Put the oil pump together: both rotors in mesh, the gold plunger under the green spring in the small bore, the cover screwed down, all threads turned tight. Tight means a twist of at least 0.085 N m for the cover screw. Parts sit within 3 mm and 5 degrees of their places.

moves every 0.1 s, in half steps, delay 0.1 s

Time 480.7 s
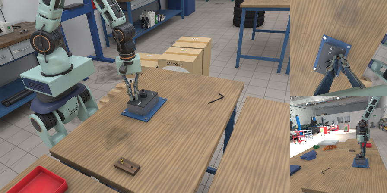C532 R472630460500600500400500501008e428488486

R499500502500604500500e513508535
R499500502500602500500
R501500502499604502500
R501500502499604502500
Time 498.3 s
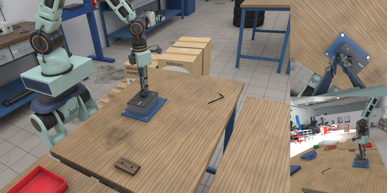C532 R484629476500600500549500413015e430490482

R500500500502398499500
R500500500502396501500
R500500500500396500500
R500500500500398500500
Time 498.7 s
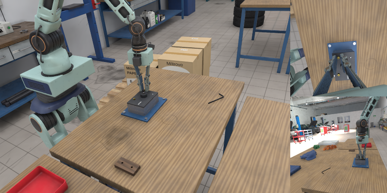C532 R484629476500600500598500482015e429491474

R498502499500396500500
R500502500501398498500
R500500500502398499500
R500500500502406501500
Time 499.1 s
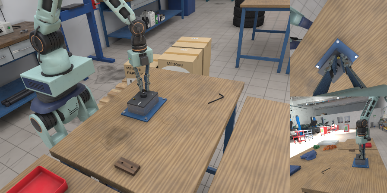C532 R484629477500600500588500548015e428492469

R501500498500420500500
R500500500500452500500
hold
hold
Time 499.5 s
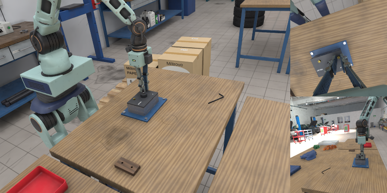C532 R484629476500600500555500583015e428493464

hold
R500500500500506500485
R500500500500516500500
R500500500500542500500
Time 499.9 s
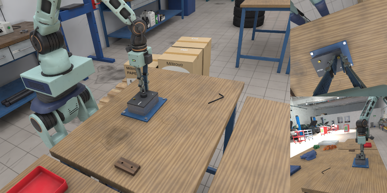C532 R484629476500600500558500581015e428493464

R500500500500568500500
R499500502500586500500
R500502500498596499500
R502502501498602501500
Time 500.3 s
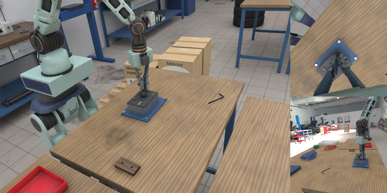C532 R484629476500600500592500540008e428492468

R502502501499604502500
R502502501500602500500
R502500501498602499500
R502502501498602499500
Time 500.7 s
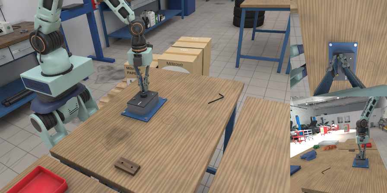C532 R484629476500600500589500455008e429490476

R502502501500602500500
R502502501500602500500
R502502501499602502500
R502502501498602501500
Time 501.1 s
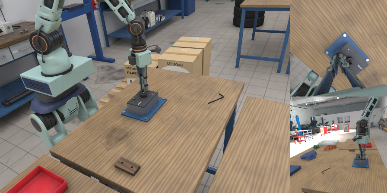C532 R484629476500600500541500409008e430490481

R502502501498604499500
R502502501498602499500e505500535
R502502501500602500500
R502502501500602500500
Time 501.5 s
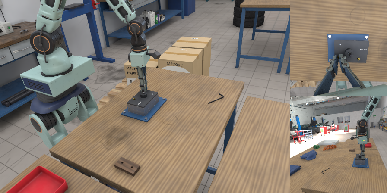C532 R484629476500600500465500406008e431490487

R502502501498600499500
R502502501498602501500
R502502499499602502500
R502502499500602500500
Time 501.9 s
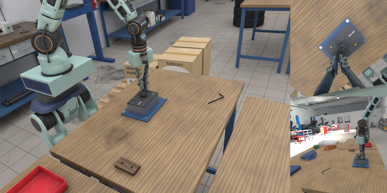C532 R484629477499600500409500458008e432491494

R502502499498602499500
R502502501498602499500
R502502501498602499500
R502502499498602501500
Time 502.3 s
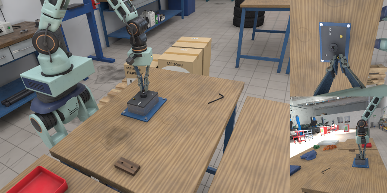C532 R484629476500600501406500533008e433492500

R502502499498602501500e509512542
R502502501498594499500
R502502501498578499500
R502502501500546500500
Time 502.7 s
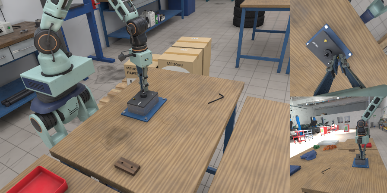C532 R484629476500600500452500588008e434494507

hold
hold
R500502500500466500510
R500500500500430500507
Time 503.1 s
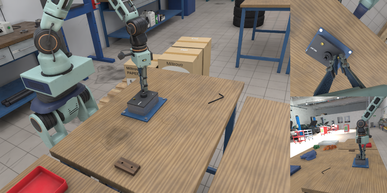C532 R484629476500600500455500590009e435494509

R500500500500408500500
R500500500500400500500
R500500500502398499500
R498500499502398501500
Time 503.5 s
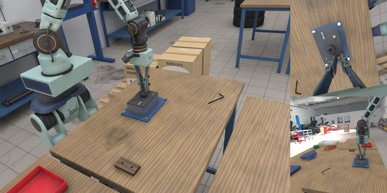C532 R484629477500600500411500545015e434493504

R498500499500396500500
R500498500501396498500
R500498500502396501500
R500500500502398501500
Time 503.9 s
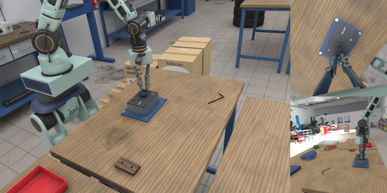C532 R484629476500600500405500469015e432491496

R500500500500396500500
R498500499500398500500
R500500500502396501500
R502500501502398501500
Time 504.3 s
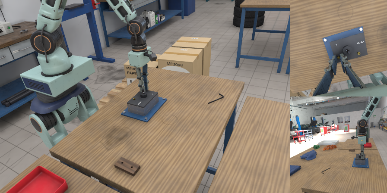C532 R484629476500600500455500411015e431490490

R500500500501398498500
R500500500501398498500
R500500500502396501500e498500479
R500500500502396501500
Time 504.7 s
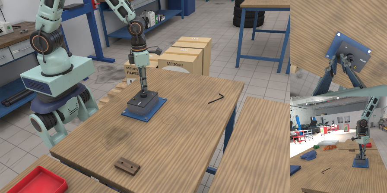C532 R484629476500600500540500408015e430490482

R500500500500396500500
R498500499500396500500
R500502500500398500500
R500502500502396501500
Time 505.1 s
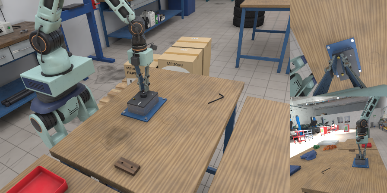C532 R484629476500600500593500464015e429490476

R500500500502398501500
R500500500501398498500
R500500500501398498500
R500500500502400501500
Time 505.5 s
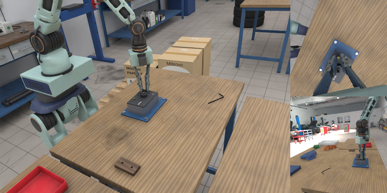C532 R484629477500600500595500531015e429491471

R500500500502406501500
R500502500500422500500
R500502500500454500500
R500500500
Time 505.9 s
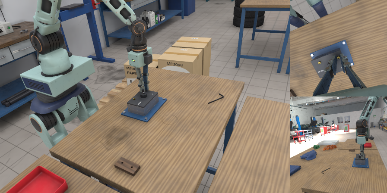C532 R484629476500600500558500582015e428493464

R500500500501498498500
hold
hold
R500500500500506500485
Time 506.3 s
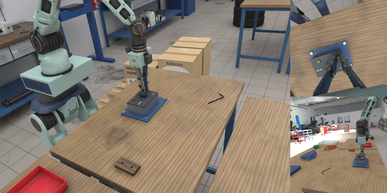C532 R484629476500600500555500583015e428493464

R500500500499518502500
R500500500499542502500
R500500500500568500500
R500500500500586500500
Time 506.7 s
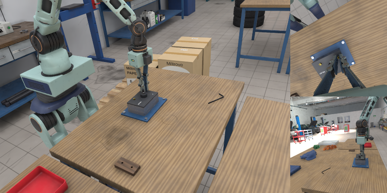C532 R484629476500600500573500569008e428493465

R500500500500598500500
R500500500498602499500
R499500502498602501500
R502500501499602502500
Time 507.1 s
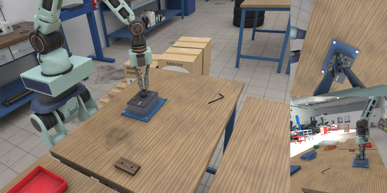C532 R484629476500600500600500502008e429491471

R502500501500602500500
R502500501498602499500
R502500501498600499500
R502500501500602500500
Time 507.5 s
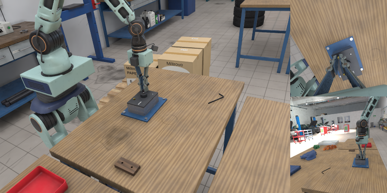C532 R484629476500600500573500431008e430490478

R502500501500602500500
R502500501500602500500
R502500501500602500500
R502500501498602501500e506502537
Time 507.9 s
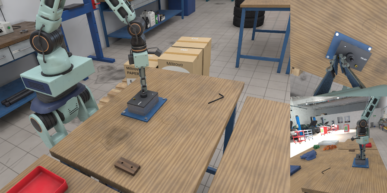C532 R484629476500600500494500400008e431490485

R502500501498604501500
R502500501500602500500
R500500500500602500500
R500500500498602499500
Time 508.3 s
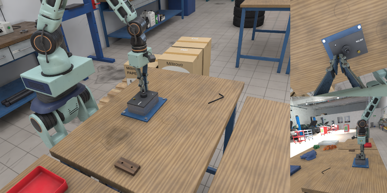C532 R484629476500600501432500427008e432490491

R500500500498602501500
R501500498499602502500
R501500498500602500500
R501500498498602499500
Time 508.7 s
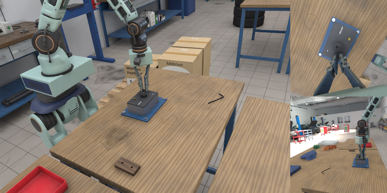C532 R484629476500600501400500505008e433491498

R500500500498602501500
R500500500498600501500e509510542
R500500500498600499500
R500500500498594499500
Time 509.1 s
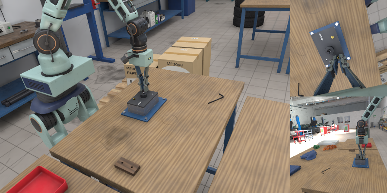C532 R484629476500600500432500573008e434493506

R501500498499578502500
R500500500499546502500
hold
R500500500498502499500
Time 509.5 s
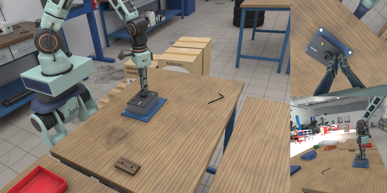C532 R484629476500600500463500593008e435495510

hold
hold
R500500500500466500510
R500500500502430501507
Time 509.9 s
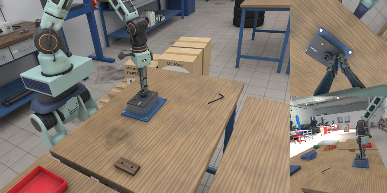C532 R484629476500600500454500589009e435494509

R500500500502410501500
R500500500501402498500
R498500499501398498500
R498498499500396500500
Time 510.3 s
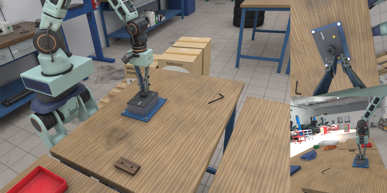C532 R484629477500600500411500545015e434493504

R500498500500398500500
R502500501502396501500
R500500500502398501500
R500500500502396501500
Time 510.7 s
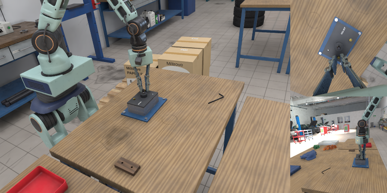C532 R484629476500600500405500469015e432491496

R500500500500398500500
R500498500501398498500
R500498500502398499500
R500500500502396501500
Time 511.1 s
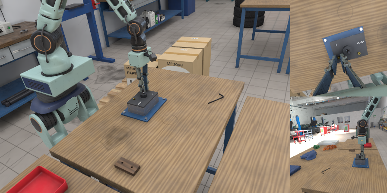C532 R484629476500600500454500411015e431490490

R500502500500396500500
R500500500500398500500
R500500500500398500500
R500500500502396501500e496502478
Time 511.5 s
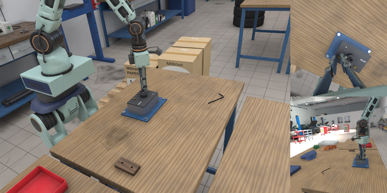C532 R484629476500600500531500405015e430490483

R500500500502398501500
R500500500501398498500
R500500500501396498500
R500500500502398501500
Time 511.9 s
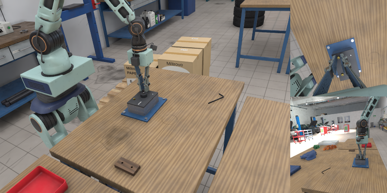C532 R484629476500600500589500455015e429490478

R502500501500398500500
R500502500500398500500
R498502501502398501500
R500500500502398501500
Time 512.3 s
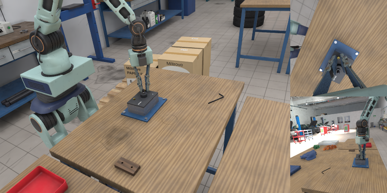C532 R484629477500600500595500531015e429491471

R501500498501408498500
R500500500501422498500
R500500500500454500500
R500500500500484500500
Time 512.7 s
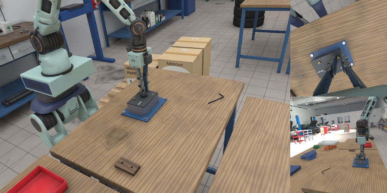C532 R484629477500600500558500582015e428493464

hold
R500500500
R500500500500502500485
R502500501500506500500
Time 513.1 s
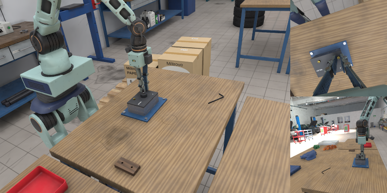C532 R484629477500600500555500583015e428493464

R500500500500516500500
R502500501500542500500
R502500501500568500500
R502500501500588500500
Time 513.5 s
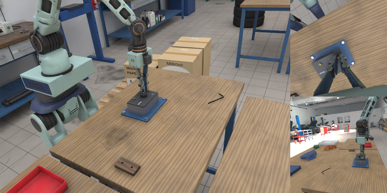C532 R484629476500600500573500569008e428493465

R500500500500598500500
R502500501500602500500
R502500501499602502500
R502500501498602501500
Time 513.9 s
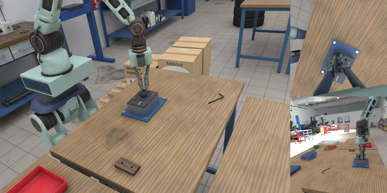C532 R484629476500600501600500502008e429491471

R502500501498602501500
R502500501498602499500
R502500501500602500500
R502500501500602500500
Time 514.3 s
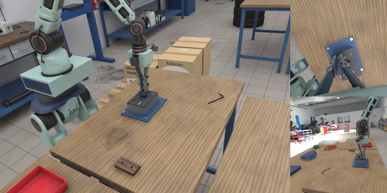C532 R484629476500600500572500431008e430491478

R502500501498602499500e506498537
R502500501498602499500
R502500501498602499500
R502500501500602500500
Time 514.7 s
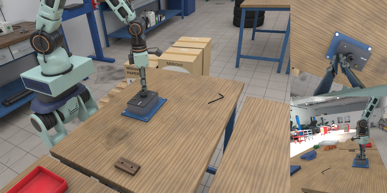C532 R484629476500600500503500400008e431490485

R500500500500602500500
R500500500499602502500
R500500500499602502500
R500500500498602501500
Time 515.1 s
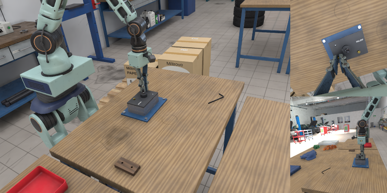C532 R484629476500600501432500426008e432490490

R500500500498602499500
R500500500498602499500
R500500500500602500500
R500500500499602502500
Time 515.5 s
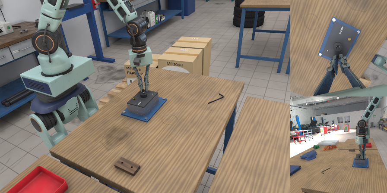C532 R484629476500600500400500495008e433491497

R500500500499602502500
R500502500498602501500e507512541
R500502500498600501500
R500500500498592501500
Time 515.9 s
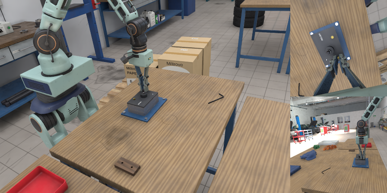C532 R484629476500600500425500566008e434493504

R500500500498580499500
R500500500500546500500
R500500500500516500500
hold
